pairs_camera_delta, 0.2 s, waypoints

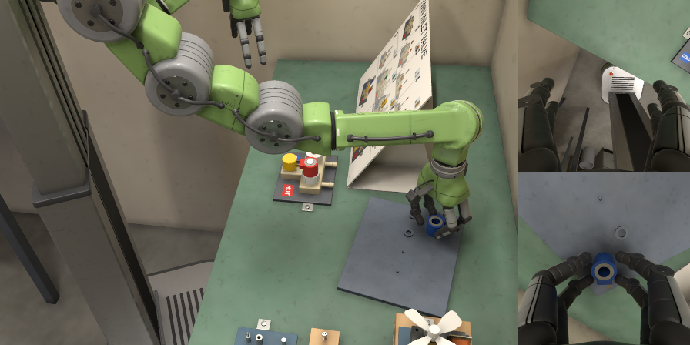R 355 100 1116, 9 72 69, -55 -54 63, 30, tips 18 -23 146, 18 23 147, -18 23 147, -18 -23 147. L -26 -312 1373, 9 72 69, 25 65 -71, 126, tips 18 74 147, 18 -74 147, -18 -74 147, -18 74 147. Base. Camera 908, -9 -72 -69

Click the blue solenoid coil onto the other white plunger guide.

R: position x=+0 y=+0 z=+0 grip=-3 thumb thumb_x=+0 thumb_y=+2 thumb_z=+0 index index_x=+0 index_y=-3 index_z=+0 middle middle_x=+0 middle_y=-3 middle_z=+0 ring ring_x=+0 ring_y=+3 ring_z=+0 | L: position x=+0 y=+0 z=+0 | base forward=+0 left=+0 turn_left=+0.0
